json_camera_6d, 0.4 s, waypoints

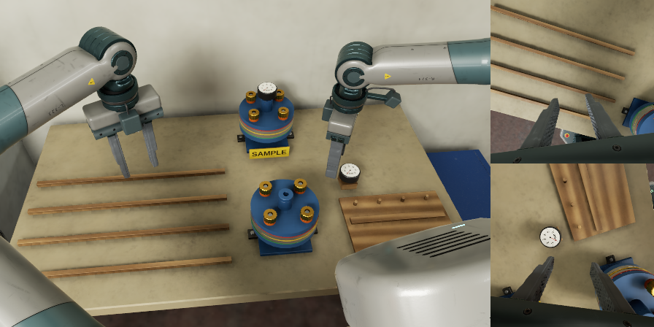R 210 -6 979, 1 69 73, -36 68 -64, 68. L -217 3 862, 1 69 73, 86 -37 34, 50. Camera 1688, -1 -69 -73
{"right": {"position": [0.210, -0.006, 0.979], "rotation": [0.931, 0.259, -0.256, -0.364, 0.678, -0.639], "gripper": 0.068}, "left": {"position": [-0.217, 0.003, 0.862], "rotation": [-0.506, -0.622, 0.597, 0.862, -0.374, 0.341], "gripper": 0.050}}

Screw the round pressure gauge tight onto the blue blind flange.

{"right": {"position": [0.232, -0.007, 1.003], "rotation": [0.989, -0.114, 0.099, 0.150, 0.718, -0.679], "gripper": 0.068}, "left": {"position": [-0.217, 0.003, 0.862], "rotation": [-0.506, -0.623, 0.597, 0.862, -0.374, 0.342], "gripper": 0.050}}
